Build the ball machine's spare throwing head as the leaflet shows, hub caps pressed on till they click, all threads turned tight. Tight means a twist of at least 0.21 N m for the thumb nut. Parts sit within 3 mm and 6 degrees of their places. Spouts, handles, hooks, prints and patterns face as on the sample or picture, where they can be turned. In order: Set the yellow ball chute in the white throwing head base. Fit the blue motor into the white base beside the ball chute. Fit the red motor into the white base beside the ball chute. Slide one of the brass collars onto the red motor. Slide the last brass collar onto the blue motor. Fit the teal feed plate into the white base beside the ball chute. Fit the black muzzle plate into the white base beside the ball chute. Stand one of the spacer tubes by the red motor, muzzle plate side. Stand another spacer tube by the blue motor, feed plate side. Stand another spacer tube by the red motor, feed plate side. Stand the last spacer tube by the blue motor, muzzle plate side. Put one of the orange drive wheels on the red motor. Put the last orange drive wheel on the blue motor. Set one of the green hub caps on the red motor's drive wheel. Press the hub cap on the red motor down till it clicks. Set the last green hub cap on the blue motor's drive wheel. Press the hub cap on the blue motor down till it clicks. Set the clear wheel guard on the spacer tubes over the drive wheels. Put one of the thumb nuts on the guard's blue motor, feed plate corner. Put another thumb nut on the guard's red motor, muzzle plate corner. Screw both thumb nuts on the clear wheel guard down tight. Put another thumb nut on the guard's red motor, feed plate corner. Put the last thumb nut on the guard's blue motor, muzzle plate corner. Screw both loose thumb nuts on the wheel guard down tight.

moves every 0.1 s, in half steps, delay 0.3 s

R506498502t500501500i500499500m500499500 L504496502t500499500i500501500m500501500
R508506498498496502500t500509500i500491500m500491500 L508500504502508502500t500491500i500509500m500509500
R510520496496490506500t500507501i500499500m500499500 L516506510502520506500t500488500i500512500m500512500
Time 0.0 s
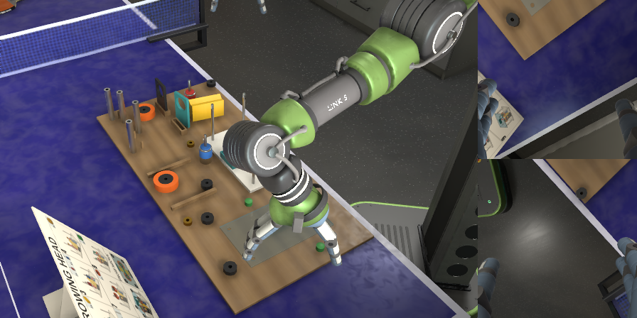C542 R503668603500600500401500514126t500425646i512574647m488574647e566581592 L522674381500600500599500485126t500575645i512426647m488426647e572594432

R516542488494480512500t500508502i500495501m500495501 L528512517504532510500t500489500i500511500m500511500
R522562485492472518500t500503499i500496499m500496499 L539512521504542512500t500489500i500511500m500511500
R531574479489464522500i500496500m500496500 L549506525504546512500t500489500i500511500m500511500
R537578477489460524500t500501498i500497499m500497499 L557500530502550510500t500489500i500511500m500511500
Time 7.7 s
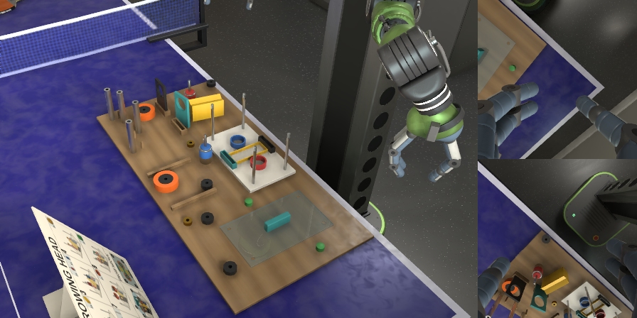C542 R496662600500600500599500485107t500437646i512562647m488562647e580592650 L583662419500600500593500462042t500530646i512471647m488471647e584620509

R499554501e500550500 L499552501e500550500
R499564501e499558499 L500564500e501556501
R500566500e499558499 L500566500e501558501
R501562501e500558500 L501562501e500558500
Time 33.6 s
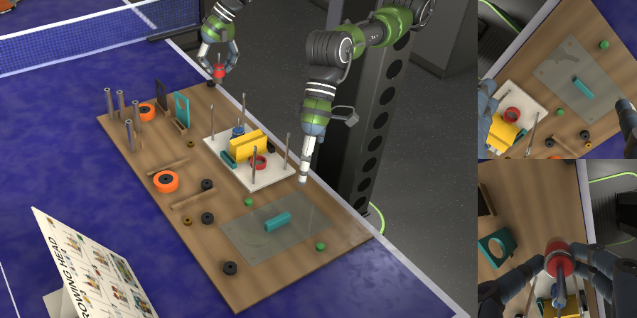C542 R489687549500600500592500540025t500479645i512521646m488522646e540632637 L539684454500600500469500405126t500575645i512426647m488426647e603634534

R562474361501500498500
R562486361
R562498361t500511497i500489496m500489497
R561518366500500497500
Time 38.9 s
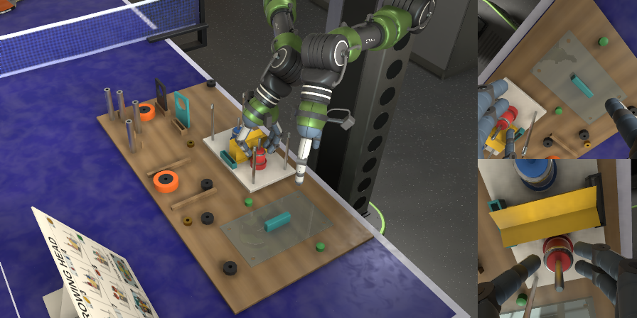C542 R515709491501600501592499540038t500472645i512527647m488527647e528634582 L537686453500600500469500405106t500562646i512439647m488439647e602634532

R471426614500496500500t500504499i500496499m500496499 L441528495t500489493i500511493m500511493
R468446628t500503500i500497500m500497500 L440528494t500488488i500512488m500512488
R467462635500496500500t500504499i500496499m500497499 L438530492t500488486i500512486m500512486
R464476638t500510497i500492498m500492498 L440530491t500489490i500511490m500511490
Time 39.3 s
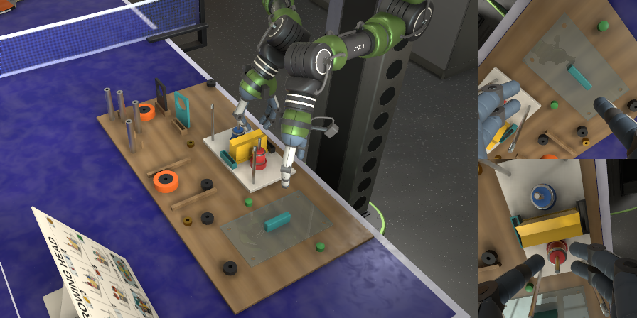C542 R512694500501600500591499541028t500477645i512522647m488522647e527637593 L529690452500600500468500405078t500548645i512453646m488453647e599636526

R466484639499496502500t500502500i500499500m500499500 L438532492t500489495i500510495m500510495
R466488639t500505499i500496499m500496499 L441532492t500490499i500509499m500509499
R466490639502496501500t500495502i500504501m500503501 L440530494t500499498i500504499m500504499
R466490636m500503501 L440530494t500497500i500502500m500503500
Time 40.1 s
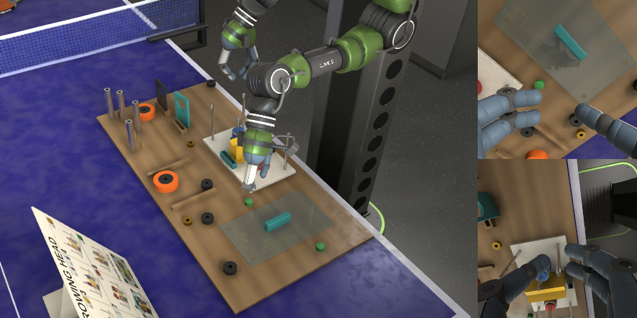C542 R501685541501600500590500544018t500482645i512517646m488517646e531634634 L509700449500600500469500405032t500526629i512477630m488477630e586638514

R487496555 L440530491t500503502i500499501m500499501
L440532491i500499501m500499501
R498500514 L440532491
R500500506 L441530492
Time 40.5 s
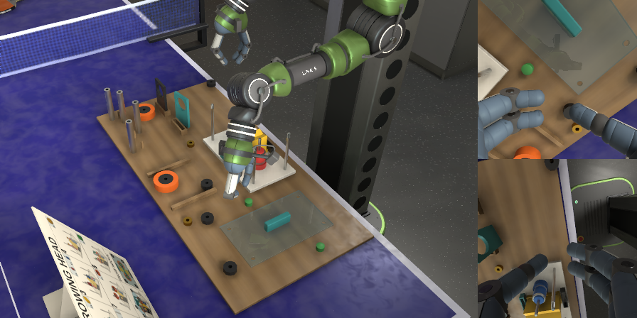C542 R497684558500600500589500545021t500481645i512519646m488518646e540628648 L500705447500600500469500405024t500520628i512480629m488480629e578637509

L441530492
L444528492
L445528490
L451524493
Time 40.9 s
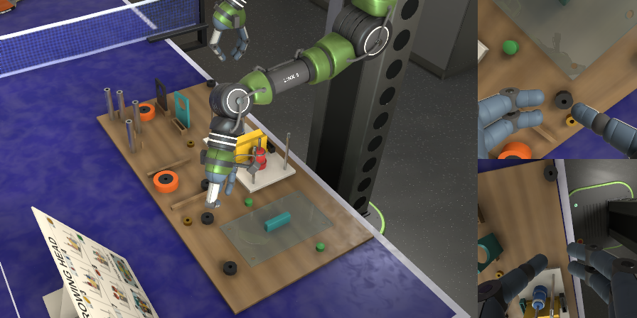C542 R496684562500600500589500545021t500481645i512519646m488518646e544626650 L490710446500600500469500405026t500522629i512479630m488479630e569636504

L455522494
L460520495
L464518496
L468516494
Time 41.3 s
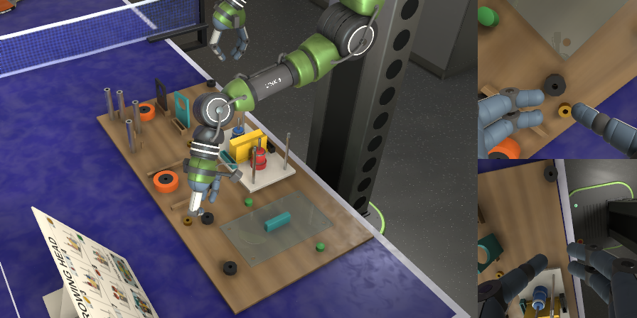C542 R496684562500600500589500545021t500481645i512519646m488518646e544626650 L482715445500600500469500405026t500522629i512479630m488479630e559633500

L471514497
L480510496
hold
hold
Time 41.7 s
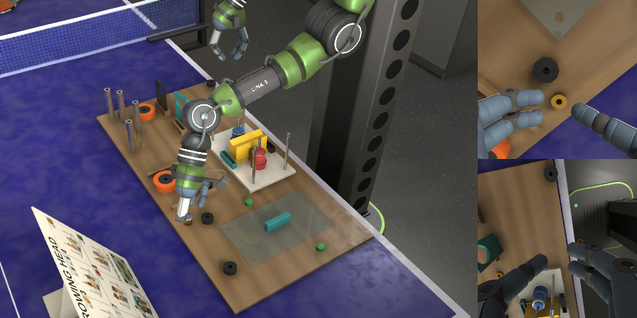C542 R496684562500600500589500545021t500481645i512519646m488518646e543626650 L475718444500600500468500405026t500522629i512479630m488479630e552630497

hold
hold
hold
hold
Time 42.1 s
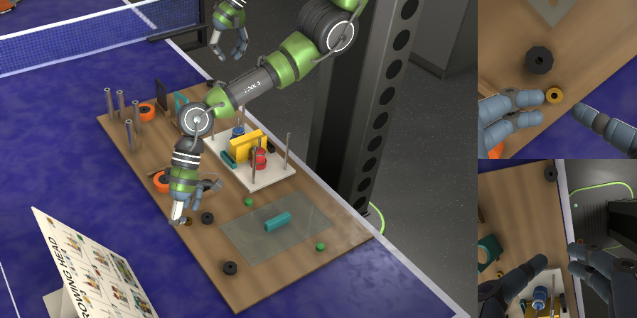C542 R496684562500600500589500545021t500481645i512519646m488518646e543626650 L472720443500600500468500405026t500522629i512479630m488479630e548628495

L503498503
hold
L504498501
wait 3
L502512501
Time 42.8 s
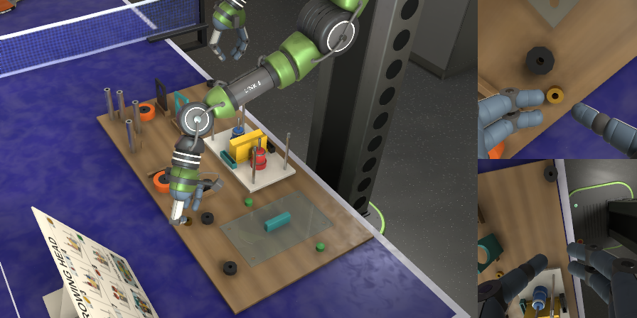C542 R496684562500600500589500545021t500481645i512519646m488518646e543626650 L472720443500600500468500405026t500522629i512479630m488479630e548628495

L500526500
L500536500
L500536500t500496500i500504500m500504500
L502526501t500495500m500505500
L502518501i500505500
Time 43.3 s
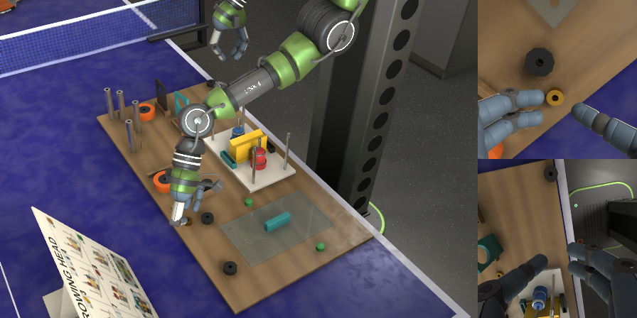C542 R496684562500600500589500545021t500481645i512519646m488518646e543626650 L472721443500600500469500405026t500522629i512479630m488479630e548628495

Lt500496500i500505500m500504500
Lt500498500i500501500m500501500
R502500501 Lt500497498i500502499m500502499
Lt500497498m500502499
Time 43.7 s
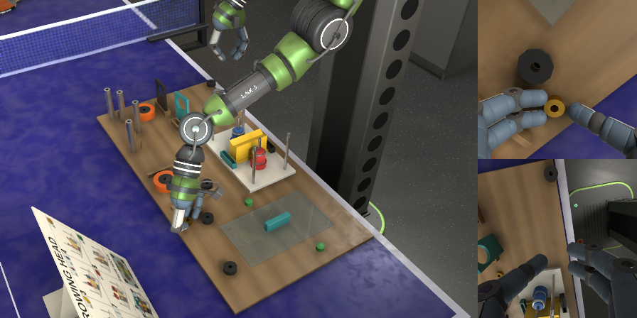C542 R496684562500600500589500545021t500481645i512519646m488518646e543626650 L472726443500600500469500405018t500518629i512483630m488483630e544626493

Lt500497499i500502499
hold
Lm500502500
hold
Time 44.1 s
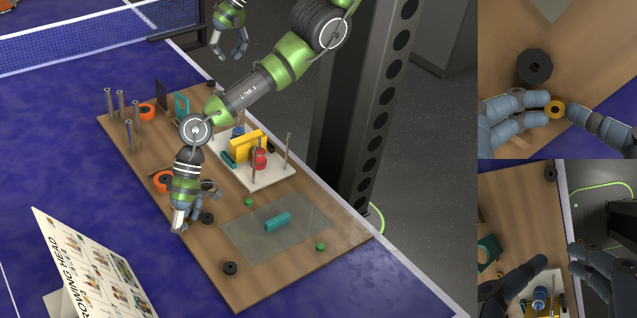C542 R496684562500600500589500545021t500481645i512519646m488518646e544626650 L472727443500600500468500405014t500515628i512485630m488485630e543625493

L502496501
L503484503i500503499
L503468503
L509438508500504500500
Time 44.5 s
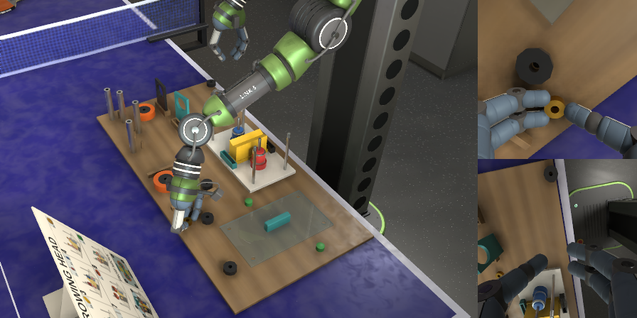C542 R496684562500600500589500545021t500481645i512519646m488518646e544626650 L472727443500600500468500405013t500515629i512485630m488485630e543625493

L517410517500506500500
L534396537500514500500
L550392556500520500500
L566402574500528500500
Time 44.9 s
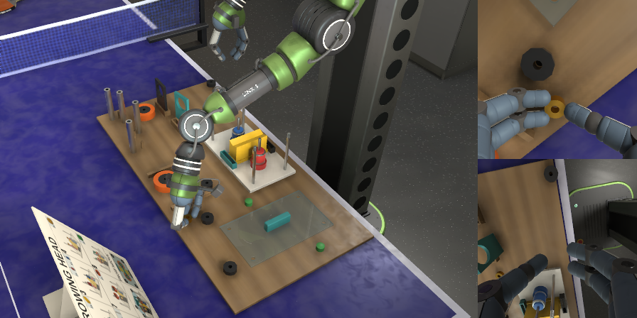C542 R496684562500600500589500545021t500481645i512519646m488518646e544626650 L472723443500600500468500405013t500515629i512485630m488485630e547627495

L577414586500532500500
L586430594501536498500
L589440599501538498500
L591446600501538498500m500503498
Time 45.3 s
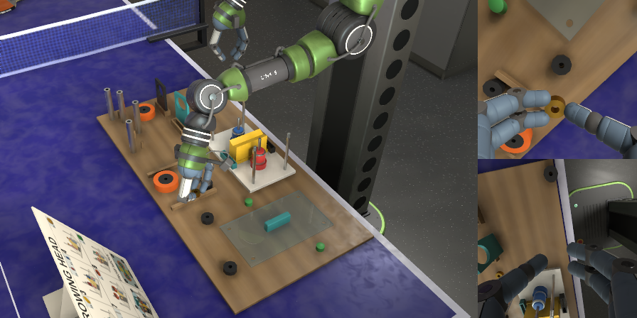C542 R496684562500600500589500545021t500481645i512519646m488518646e544626650 L478707450500600499460499408013t500515629i512485630m488485630e562634503

L592448602501538498500
L592450602501538498500
L592456602501538498500
L591478600501538498500
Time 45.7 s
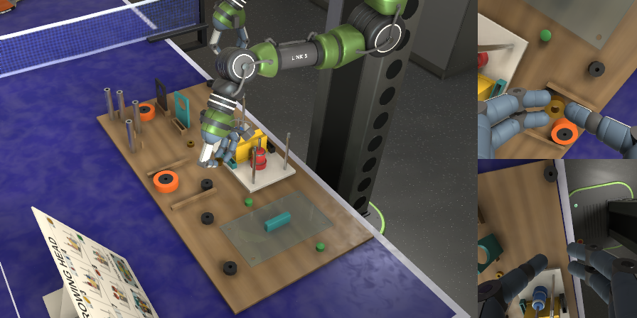C542 R496684562500600500589500545021t500481645i512519646m488518646e544626650 L492697465500600500443500418013t500515629i512485630m488486630e581638512

L586504594501536498500
L567536573501528498500
L545558549503518500500
L523560525503510500500t500499500i500501500m500501500
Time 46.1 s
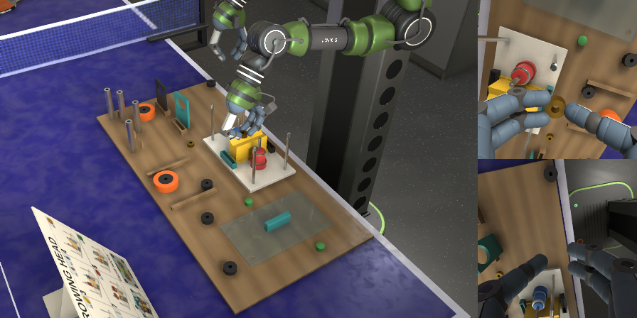C542 R496684562500600500589500545021t500481645i512519646m488518646e544626650 L506690481500600499427500431013t500515629i512485630m488486630e601636519

L511552512
L505532504
Li500502499m500502499
hold
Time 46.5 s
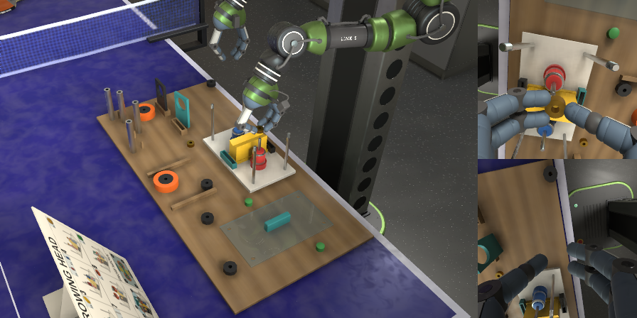C542 R496684562500600500589500545021t500481645i512519646m488518646e544626650 L514697490501600500419501441013t500515629i512485630m488486630e612633520

hold
hold
L500500500
L500502500
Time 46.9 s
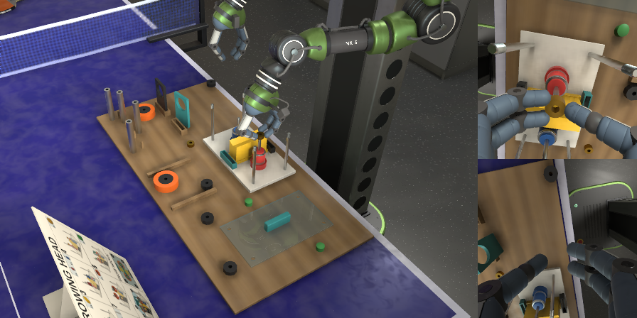C542 R496684562500600500589500545021t500481645i512519646m488518646e544626650 L515701491501600500419501442013t500516629i512485630m488486630e612633520

L500504500
L500508500
L500510500
L502510501
hold
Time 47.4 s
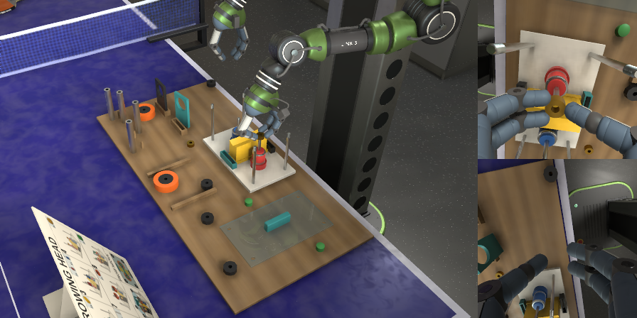C542 R496684562500600500589500545021t500481645i512519646m488518646e544626650 L515701491501600500419501442013t500516629i512485630m488486630e612633520

hold
hold
hold
L501508498
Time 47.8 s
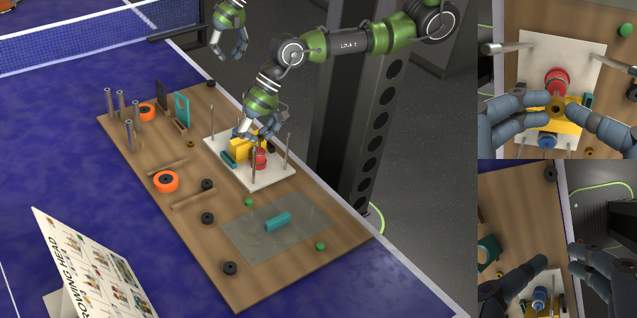C542 R496684562500600500589500545021t500481645i512519646m488518646e544626650 L515703491501600501419501442013t500516629i512485630m488486630e612633520

L501516498
L501530498
L500538500
L500536500499500502500
L500528500
L500518500
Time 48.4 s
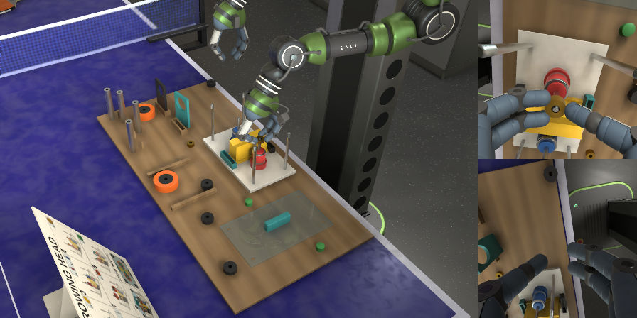C542 R496684562500600500589500545021t500481645i512519646m488518646e544626650 L515704491501600500419501442013t500516629i512485630m488486630e611634520

L502512501
hold
L500504500
L500502500
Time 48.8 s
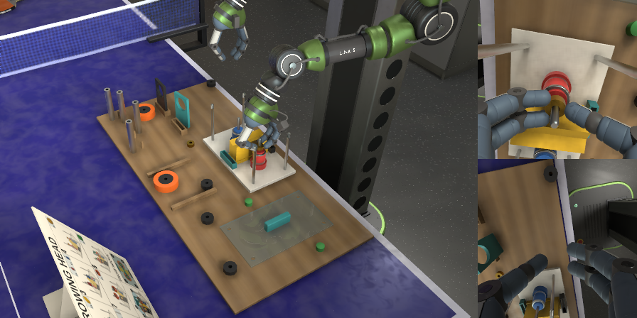C542 R496684562500600500589500545021t500481645i512519646m488518646e544626650 L515710491501600500419501442013t500516629i512485630m488486630e611634520

hold
hold
Lm500501499
L502500501498502499500t500499500i500501500m500501500
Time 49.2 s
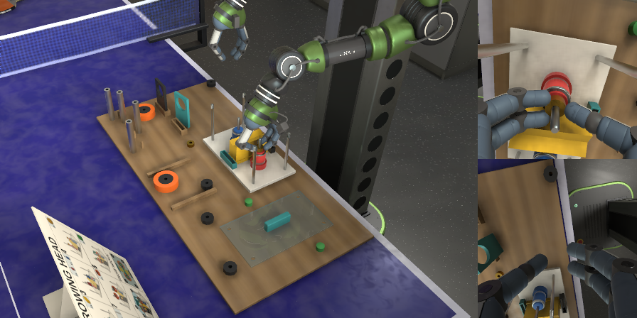C542 R496684562500600500589500545021t500481645i512519646m488518646e544626650 L515711491500600500419500442013t500516629i512485630m488486630e611634520

Lt500501500i500499500m500499500
L502496501t500502500i500498500m500498500
L500486500t500504500i500496500m500496500
L499468502t500500499i500499500m500499500
L490440505502496501500t500504500i500496500m500495500
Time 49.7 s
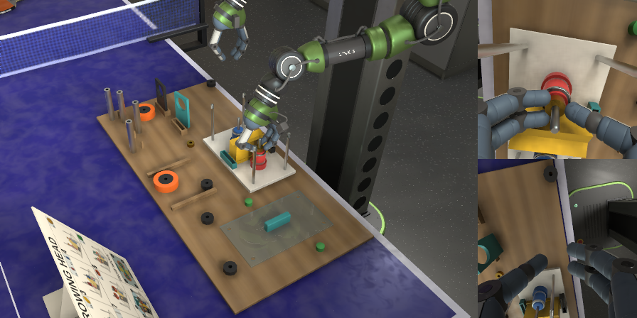C542 R496684562500600500589500545021t500481645i512519646m488518646e544626650 L515711491501600500418500442014t500516630i512485630m488486630e610634519

L480416512502492501500m500496500
L454406524500484500500
L429410534500474500500
L405430548500466500500t500501500
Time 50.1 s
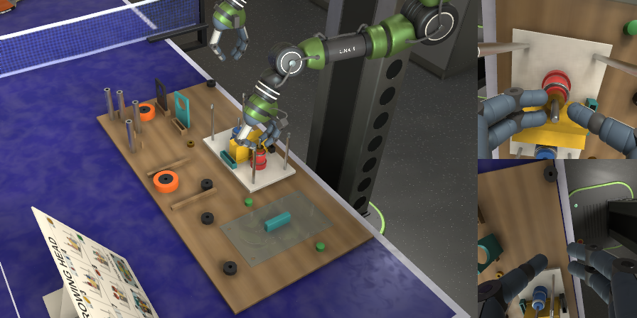C542 R496684562500600500589500545021t500481645i512519646m488518646e544626650 L515707491501600499418500442020t500519629i512482630m488482630e611634519

L390450556500458500500
L380472561500456500500
L375486564500454500500
L375498564502454501500
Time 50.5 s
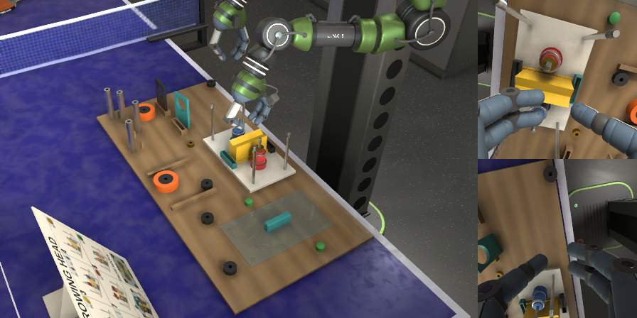C542 R496684562500600500589500545021t500481645i512519646m488518646e544626650 L506693496500600500425500433026t500522630i512479630m488479631e604636516

L379510562500454503500
L394540554499460502500
L416570544499468502500
L447600528
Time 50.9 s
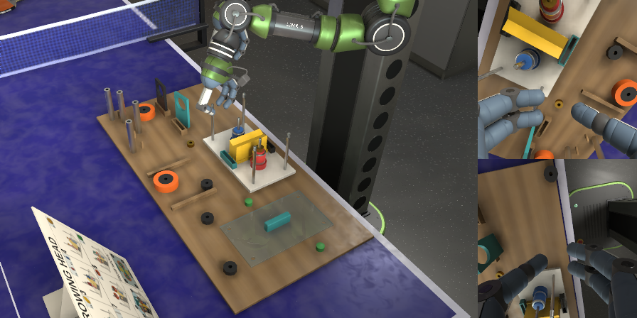C542 R496684562500600500589500545021t500481645i512519646m488518646e544626650 L486690505501600500444500417026t500522630i512479630m488479631e582638514

L473616514
L493614505502496501500
L500602500
L504576498
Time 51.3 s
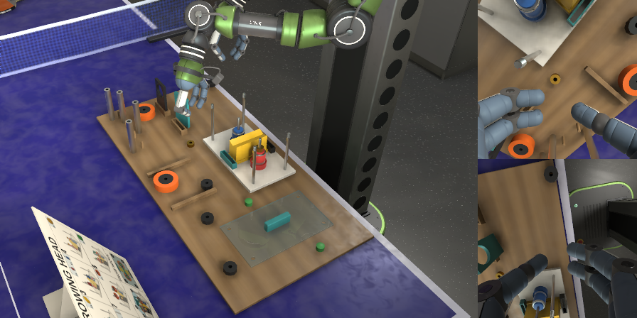C542 R496684562500600500589500545021t500481645i512519646m488518646e544626650 L471699513500600499460499408026t500522630i512479630m488479631e563635517

L503554500
hold
L503514500
L503504500
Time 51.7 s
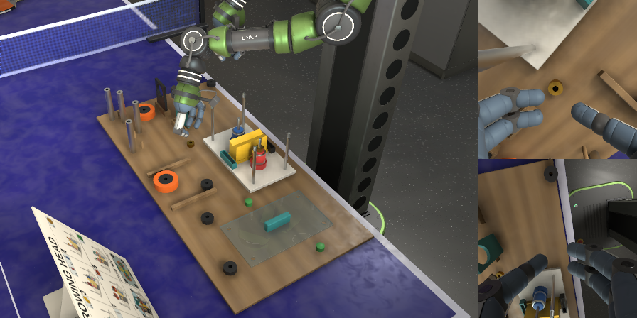C542 R496684562500600500589500545021t500481645i512519646m488518646e544626650 L470716513500600500462500407026t500522630i512479630m488479631e558634518

hold
hold
L503512500
L500526500
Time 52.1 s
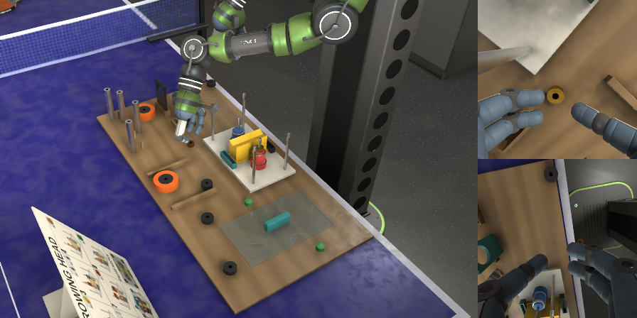C542 R496684562500600500589500545021t500481645i512519646m488518646e544626650 L470720513500600500462500407026t500522630i512479630m488479631e557633518

L500536500
L501536498t500496500i500504500m500504500
L503528500t500495500i500505500m500505500
L503516500t500495500i500505500m500505500
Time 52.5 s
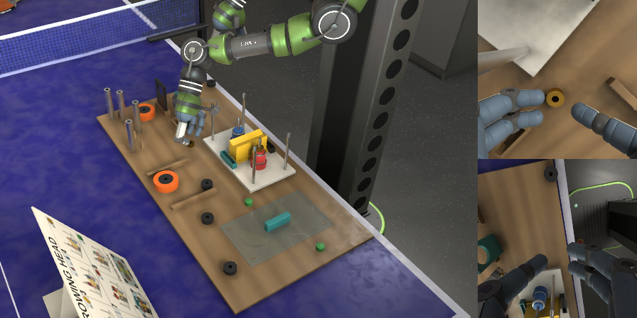C542 R496684562500600500589500545021t500481645i512519646m488518646e544626650 L470722513500600500462500407026t500522630i512479630m488479631e556633518

Lt500499500i500501500m500501500
L503502500t500497498i500502499m500502499
Lt500496498i500503499m500503499
hold
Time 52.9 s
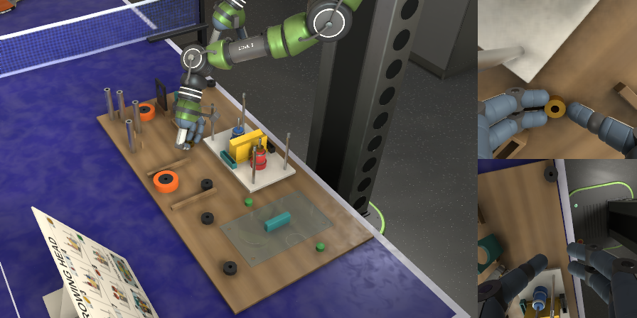C542 R496684562500600500589500545021t500481645i512519646m488518646e544626650 L470727513500600500462500407017t500517629i512484630m488484631e553632518

hold
hold
L503484500
L503466500
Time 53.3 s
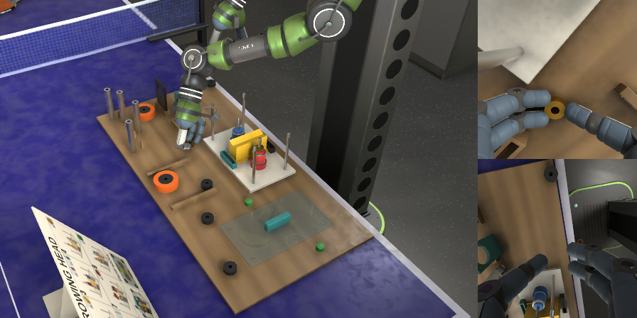C542 R496684562500600500589500545021t500481645i512519646m488518646e544626650 L470727513500600500462500407013t500515628i512485630m488485630e553632518

L502432501
L502402501
L506376500500502500500
L513362500500504500500
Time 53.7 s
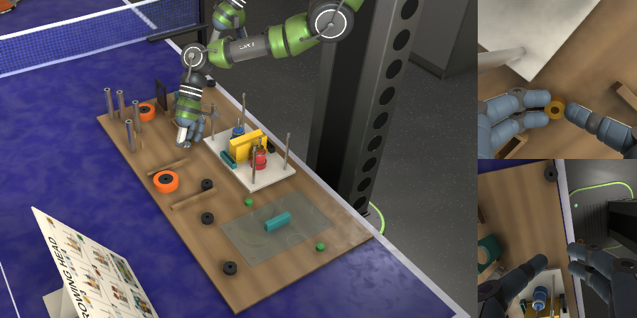C542 R496684562500600500589500545021t500481645i512519646m488518646e544626650 L470724513500600500462500407013t500515628i512485630m488485630e554632518

L530358499500508500500
R501500498 L547364498500514500500
R494502492502496501500 L579396496501524498500
R481506482505494504500 L609434495501532498500
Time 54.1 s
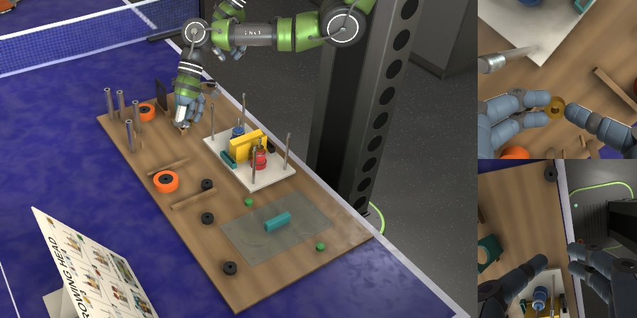C542 R496684562500600500589500545021t500481645i512519646m488518646e544626650 L470706513499600500461500408013t500515628i512485630m488485630e561634517

R459512465510488506500 L630480492500540497500
R439520448515484510500 L636514492498542499500
R419526434518478513500 L617540492500536500500
R406530425521476515500 L590556495500528500500
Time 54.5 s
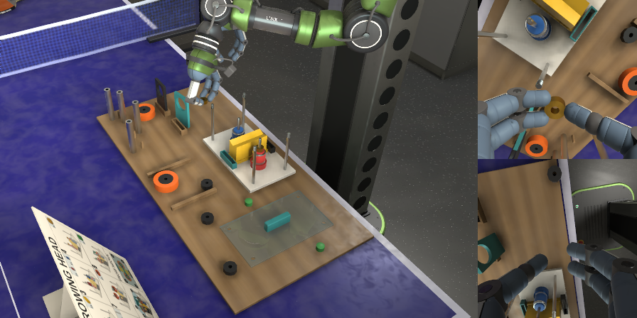C542 R494685561499600501588500547021t500481645i512519646m488518646e544627649 L482690513500600500450500413013t500515628i512485630m488485630e574637515

R401530422521474515500 L555556497
R402530424521476515500 L530548499
R411526432518478516500 L510530501501504498500
R424522444515482513500 L504516501
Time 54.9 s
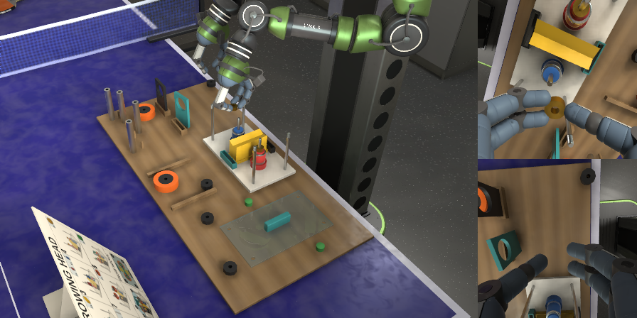C542 R482689551492599511583500556021t500481645i512519646m488518646e540633634 L500696512500600500434500424013t500515628i512485630m488485630e595637512

R444516458511486512500
R462512470506490508500
R480506483503494505500
hold
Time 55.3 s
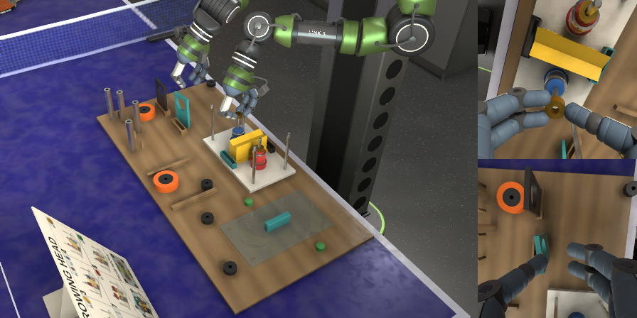C542 R467693541484597519575500566021t500481645i512519646m488518646e533637618 L502701512501600500432501426013t500515628i512485630m488485630e599637512

L502498501
hold
hold
R502512501 L503500500
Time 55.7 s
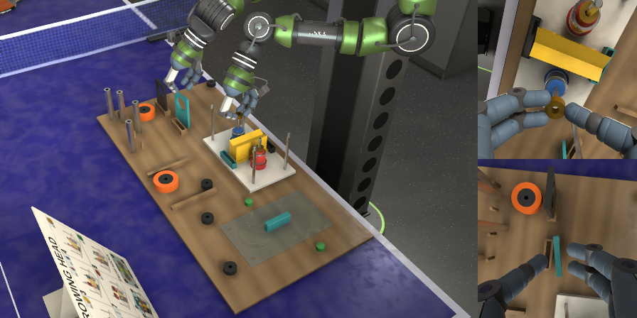C542 R464695538480596521573500568021t500481645i512519646m488518646e530637613 L502701512501600500432501426013t500515628i512485630m488485630e599637512

R503526500 L503502500501500498500
R503534500 L504504501
R503534500t500504500i500497500m500497500 L503506500
R502526501i500496500m500496500 L502508501
R502518501t500505500m500496500 L502508501
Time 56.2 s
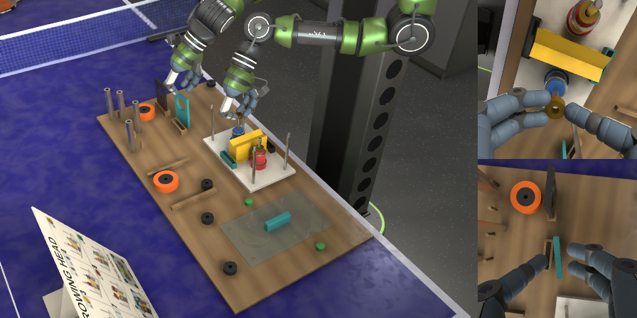C542 R464697538480596521573500568021t500481645i512519646m488518646e530637613 L502701511501600501432501426013t500515628i512485630m488485630e599637512

Rt500505500i500496500m500496500 L502506501
Rt500505500i500496500m500496500
Rt500505500i500496500m500496500
Rt500505500i500496500m500496500
